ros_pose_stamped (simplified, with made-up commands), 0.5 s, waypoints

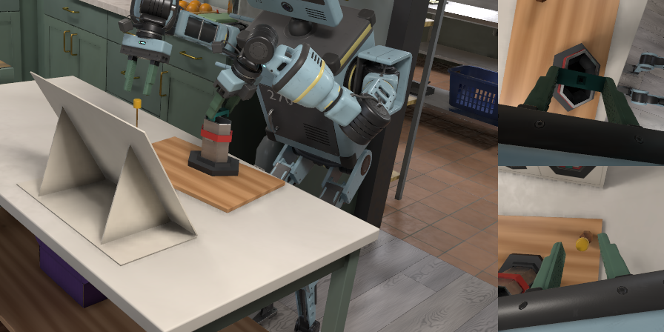R 683 -97 188, 34 11 -93, 25 -97 -2, 43. L 573 75 160, 0 -47 -88, -100 0 0, 55. Camera 1719 972 640, -76 -52 -39, -60 79 11
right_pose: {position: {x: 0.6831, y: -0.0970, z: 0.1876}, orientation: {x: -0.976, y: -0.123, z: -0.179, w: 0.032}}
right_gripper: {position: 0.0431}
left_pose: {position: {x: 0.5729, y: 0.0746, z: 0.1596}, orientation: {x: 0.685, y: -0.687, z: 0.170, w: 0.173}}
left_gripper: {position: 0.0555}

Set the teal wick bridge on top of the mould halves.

right_pose: {position: {x: 0.6822, y: -0.0956, z: 0.1561}, orientation: {x: -0.976, y: -0.123, z: -0.179, w: 0.032}}
right_gripper: {position: 0.0336}
left_pose: {position: {x: 0.5725, y: 0.0735, z: 0.1446}, orientation: {x: 0.685, y: -0.687, z: 0.171, w: 0.173}}
left_gripper: {position: 0.0455}
